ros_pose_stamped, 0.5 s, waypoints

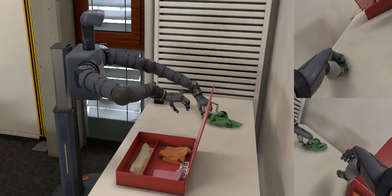R 580 -139 978, 43 14 -89, 90 6 44, 40, tips 15 19 124, 21 74 125, 4 74 125, -13 75 122, -28 77 109. L 734 95 826, 16 -27 -95, -49 82 -31, 0, tips 15 -43 123, 22 -54 126, 4 -54 125, -12 -49 122, -27 -51 109. Base. Camera 482 -1881 1747, -5 92 -38, 100 6 0
right_pose: {position: {x: 0.5796, y: -0.1390, z: 0.9783}, orientation: {x: 0.656, y: 0.718, z: 0.203, w: 0.112}}
right_gripper: {position: 0.0399}
right_thumb: {thumb_x: 0.0148, thumb_y: 0.0192, thumb_z: 0.1242}
right_index: {index_x: 0.0210, index_y: 0.0740, index_z: 0.1252}
right_middle: {middle_x: 0.0040, middle_y: 0.0742, middle_z: 0.1252}
right_ring: {ring_x: -0.0128, ring_y: 0.0748, ring_z: 0.1219}
right_little: {little_x: -0.0279, little_y: 0.0767, little_z: 0.1094}
left_pose: {position: {x: 0.7340, y: 0.0953, z: 0.8256}, orientation: {x: -0.262, y: 0.952, z: -0.152, w: 0.042}}
left_gripper: {position: 0.0000}
left_thumb: {thumb_x: 0.0154, thumb_y: -0.0428, thumb_z: 0.1229}
left_index: {index_x: 0.0218, index_y: -0.0541, index_z: 0.1259}
left_middle: {middle_x: 0.0044, middle_y: -0.0536, middle_z: 0.1250}
left_ring: {ring_x: -0.0124, ring_y: -0.0487, ring_z: 0.1218}
left_little: {little_x: -0.0273, little_y: -0.0507, little_z: 0.1092}
base: {forward: 0.0000, left: 0.0000, turn_left: 0.000}

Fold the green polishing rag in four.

right_pose: {position: {x: 0.5708, y: -0.1343, z: 0.9860}, orientation: {x: 0.680, y: 0.682, z: 0.262, w: 0.066}}
right_gripper: {position: 0.0397}
right_thumb: {thumb_x: 0.0149, thumb_y: 0.0191, thumb_z: 0.1242}
right_little: {little_x: -0.0278, little_y: 0.0768, little_z: 0.1094}
left_pose: {position: {x: 0.7315, y: 0.0960, z: 0.8658}, orientation: {x: -0.262, y: 0.952, z: -0.152, w: 0.042}}
left_thumb: {thumb_x: 0.0168, thumb_y: -0.0569, thumb_z: 0.1172}
left_index: {index_x: 0.0197, index_y: -0.0413, index_z: 0.1208}
left_middle: {middle_x: 0.0043, middle_y: -0.0486, middle_z: 0.1229}
left_ring: {ring_x: -0.0124, ring_y: -0.0481, ring_z: 0.1218}
left_little: {little_x: -0.0273, little_y: -0.0492, little_z: 0.1092}
